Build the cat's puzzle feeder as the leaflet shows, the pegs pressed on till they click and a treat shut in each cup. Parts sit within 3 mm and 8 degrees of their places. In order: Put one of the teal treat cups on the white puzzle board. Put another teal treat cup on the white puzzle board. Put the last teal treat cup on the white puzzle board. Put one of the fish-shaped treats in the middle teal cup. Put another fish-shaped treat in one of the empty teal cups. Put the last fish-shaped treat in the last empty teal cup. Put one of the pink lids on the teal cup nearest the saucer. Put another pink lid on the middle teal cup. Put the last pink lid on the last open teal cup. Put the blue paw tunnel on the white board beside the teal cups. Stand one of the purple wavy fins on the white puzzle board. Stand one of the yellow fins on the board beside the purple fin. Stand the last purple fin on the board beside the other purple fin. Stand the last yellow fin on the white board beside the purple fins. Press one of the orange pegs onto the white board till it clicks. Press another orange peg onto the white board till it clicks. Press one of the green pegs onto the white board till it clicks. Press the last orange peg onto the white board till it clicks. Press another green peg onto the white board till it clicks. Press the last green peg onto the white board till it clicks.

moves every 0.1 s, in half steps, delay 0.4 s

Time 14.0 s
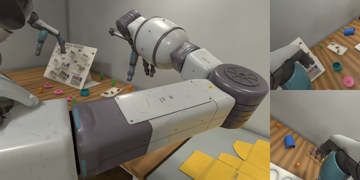C520 R510560461500600499564500577119t521486652i530630654m506630655e558534349 L390549506500600499436499423119t521513652i530370654m506370654e290564452

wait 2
R500502500 L500502500
Re500498498 Le502502498
hold
Re499492496 Le502500498
Re499492496 L500502500e502502498
Re499488496 Le503500496
Re499490496 Le503502496
R500502500e499486494 Le503500494
R500504500e499486494 Le503500493
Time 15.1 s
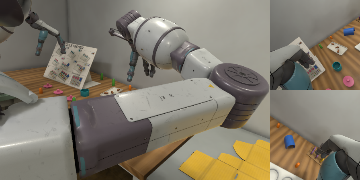C520 R510560461500600499564500577119t521486652i530630654m506630655e558534349 L390549506500600499436499423119t521513652i530370654m506370654e290565452

Re497484493 Le503500493
Re497484493 Le503500493
Re497484493 Le504498491
Re497482493 L500502502e504498489
R500502500e497480493 Le504498489
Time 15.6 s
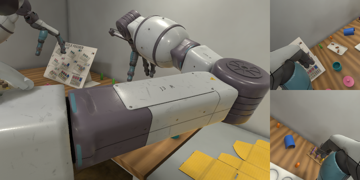C520 R510560461500600499564500577119t521486652i530630654m506630655e557530347 L389549506500600499436499423119t521513652i530370654m506370654e291565450

Re497480493 L500502500e504496489
Re497480493 Le503494486
Re497478493 Le503492486
Re497480493 L500502500e503494486
R500502500e497482493 Le503494486
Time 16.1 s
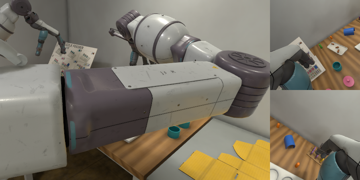C520 R510560461500600499564500577119t521486652i530630654m506630655e557525346 L389550506500600499436499423119t521513652i530370654m506370654e292565448

Re497480495 Le503492486
Re497480495 Le503490486
Re497480495 Le503490484
Re495478495 Le501488484
R500502500e495478495 Le501488482
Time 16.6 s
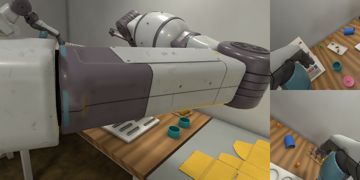C520 R510560461500600499564500577119t521486652i530630654m506630655e556519344 L389550506500600499436499423119t521513652i530370654m506370654e292563444

Re495478495 L500502500e503488482
Re495476495 Le503488482
Re493476495 Le502488480
Re493474495 Le502484480
Re491472494 Le502482480
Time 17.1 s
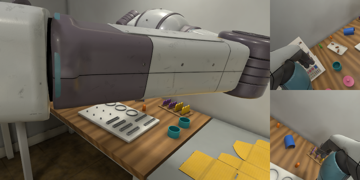C520 R510560461500600499564501577119t521486652i530630654m506630655e555514343 L389550506500600499436499423119t521513652i530370654m506370654e293560440

Re491472494 Le502482480
R500500500e489472494 Le502482480
Re489472494 L500502500e504482478
Re487470494 Le504480478
Re485468493 Le502478478
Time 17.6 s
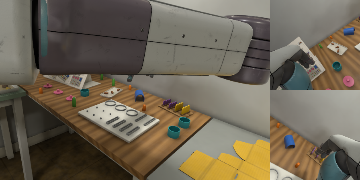C520 R510560461500600499564501577119t521486652i530630654m506630655e553507341 L389550506500600499436499423119t521513652i530370654m506370654e293557434

Re483468493 Le502478478
R502500500e481466492 Le502478476
Re479464492 L500500500e504478476
Re477462492 Le504478478
R498500500e479470492 Le503480482
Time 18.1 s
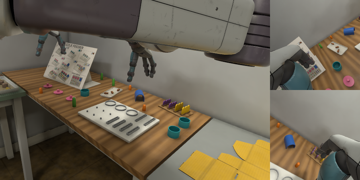C520 R510560461500600499564501577119t521486652i530630654m506630655e550499339 L389550506500600499436499423119t521513652i530370654m506370654e293552429

R498498500e483476495 L500500500e505484487
Re485482495 Le504488489
R502496500e487482494 L502496500e504488491
R502494500e487482495 L500494500e503490493
Re489486496 Le501492494
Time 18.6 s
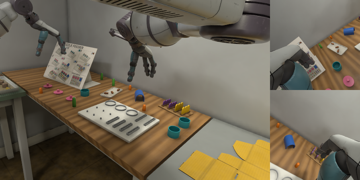C520 R510560461500600499564501577119t521486652i530630654m506630655e544489338 L390550506500600499436499423119t521513652i530370654m506370654e294546423

R500496500
R500494500e494492497 L502496500e502496498
Re494494499 Le502496498
R501490504
hold
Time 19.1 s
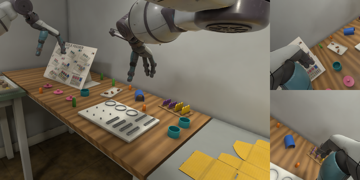C520 R510560461500600499564501577119t521486652i530630654m506630655e540485336 L389550506500600499436499423119t521513652i530370654m506370654e295543420

hold
L500494502
hold
B501501501
B508504504
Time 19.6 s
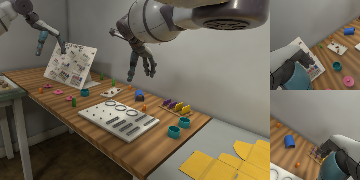C520 R510561461500600499564501577119t521486652i530630654m506630655e539484336 L390550506499600499436499423119t521513652i530370654m506370654e295543419

B520509510
B532515517
B542520522
B550524526
B555526528
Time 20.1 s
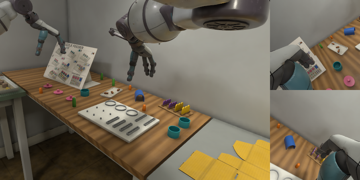C520 R510559462500600500564500577119t521486652i530630654m506630655e540484338 L389549507500600500436500423119t521513652i530370654m506370654e295543420

B557527530
B555526529
R500498498 B551524527
B544521523
B535517518
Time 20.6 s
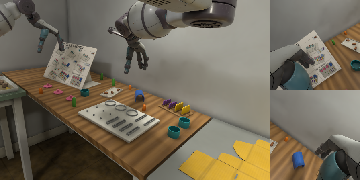C520 R503560497500600499557500582119t521486652i530630654m506630655e543484375 L379549531500600500443500418119t521514652i530370654m506370654e292543436

B524512513
B511505506
hold
hold
hold
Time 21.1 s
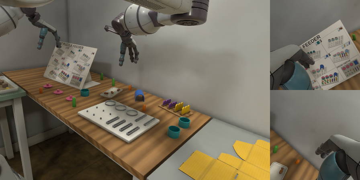C520 R492561535500600499549501587119t521486652i530630654m506630655e543484416 L365550558500600499451499413119t521513652i530370654m506370654e288543454

hold
hold
hold
hold
L501496496
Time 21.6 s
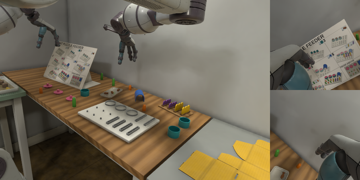C520 R490559537500600500548500588119t521486652i530630654m506630655e543484420 L363548558500600500452500412119t521514652i530370654m506370654e287543456

hold
hold
hold
Ri501500500m501500500 L500500502
Ri503500500m502500500
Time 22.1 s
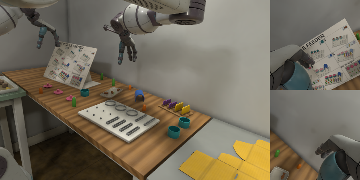C520 R490560538500600499548500588119t521486652i530630654m506630655e543484421 L363549559500600500452500412119t521514652i530370654m506370654e287543456

Rm503500500
Ri503501500
hold
hold
hold
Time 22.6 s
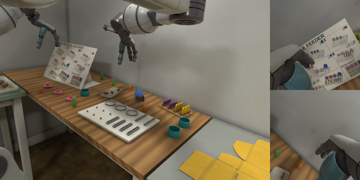C520 R490560538500600499548500588119t521486652i531629654m507630655e543484421 L363549559500600499452499412119t521514652i530370654m506370654e287543456

R481510494500494500500i500497501m500499500 L499520494
R457522488500486500500t500504501i500493501m500496500 L499544486500498500500
R434536484500478500500t500507501i500490501m500492500 L498572477500496500500
R422542481500472500500t500510501i500490500m500490500e488520508 L497584473500494500500
R413548478500468500500t500510501i500490500m500489500e486522512 L496596469500494500500
R409550477502468500500t500510500i500490500m500489500e483526513 L498600469502496500500
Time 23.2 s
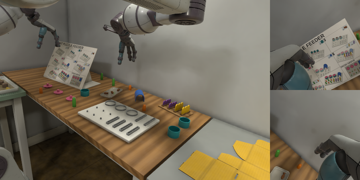C520 R489560538500600499547500588119t521486652i534630654m509630655e542484421 L363550559500600500452500412119t521514652i530370654m506370654e287543455

R405554476500468502500t500511500i500490500m500489500e479530514 L498602469502496500500
R407550477500466500500t500511500i500489500m500489500e477528516 L497596471500496500500
R409550477500466500500t500510500i500496500m500490500e474528518 L497584473500496500500
R407558477500468502500t500504500i500496500m500495500e470532519 L496572477500496500500
R410556479502468502500t500503500i500498500m500497500e468530518 L499552484
